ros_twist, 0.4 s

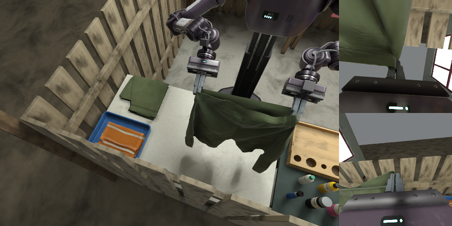R 613 -219 578, 97 5 -24, 5 -100 0, 3. L 615 107 577, 97 -6 -24, 6 100 0, 2. Base. Camera 1004 -116 1211, -39 -24 -89, -35 93 -9

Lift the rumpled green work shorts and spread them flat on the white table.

right_twist: {linear: {x: -0.001, y: 0.001, z: 0.000}, angular: {x: 0.00, y: 0.00, z: 0.00}}
right_gripper: {position: 0.000}
left_twist: {linear: {x: -0.001, y: 0.001, z: -0.001}, angular: {x: 0.00, y: 0.00, z: 0.00}}
left_gripper: {position: 0.000}
cmd_vel: {linear: {x: -0.106, y: -0.027}, angular: {z: -0.005}}
